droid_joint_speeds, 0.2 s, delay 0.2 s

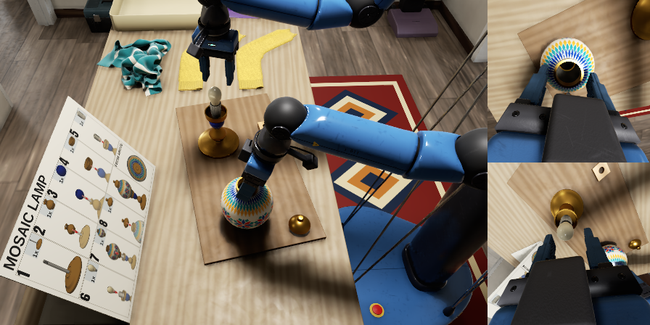R joints -3 25 81 -1 -106 109, 582 -196 248, 0 -2 -100, -96 29 -1, 50. L joints -19 6 90 1 -80 -3, 517 65 165, 27 -11 -96, -37 -93 0, 66. Torso joints 827. Base. Camera 545 563 848, -2 -63 -78, -100 4 0

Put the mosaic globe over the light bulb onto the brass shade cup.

[0.00, -0.59, 0.82, -0.30, 0.04, -1.54, 0.47, 0.01, 0.03, -0.05, 0.01, 0.00, -0.01, 0.72, 0.000, 0.000, 0.000, 0.00]
